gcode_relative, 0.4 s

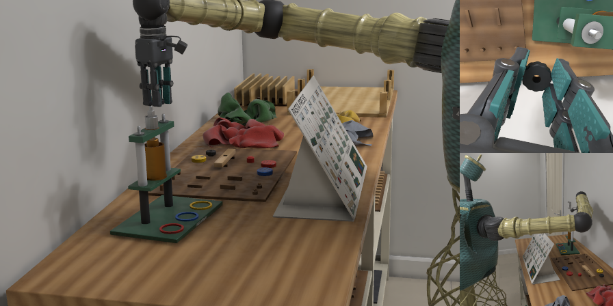R 734 -486 270, 0 1 -100, 87 49 0, 28. Base. Camera 1359 1244 643, -41 -87 -27, -90 44 -4

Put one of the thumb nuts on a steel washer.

G91 G1 X47.0 Y68.7 Z44.5 A-0.3 B0.0 C14.7 S18.3
